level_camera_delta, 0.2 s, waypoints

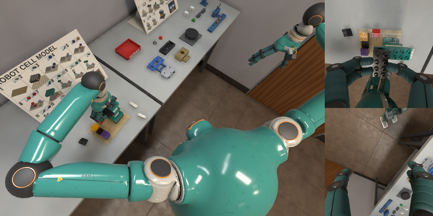R 541 531 512, 0 100 1, -100 0 8, 126, tips 0 -75 146, 12 74 147, -12 74 147. L -167 707 307, 0 100 -1, 53 1 85, 25, tips 0 23 131, 12 -18 130, -12 -18 130. Base. Camera 875, 11 89 44, 99 -12 0

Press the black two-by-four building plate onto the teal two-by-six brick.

R500500500 L500502500501500500486t500479486i500515492m500516492 B500500500
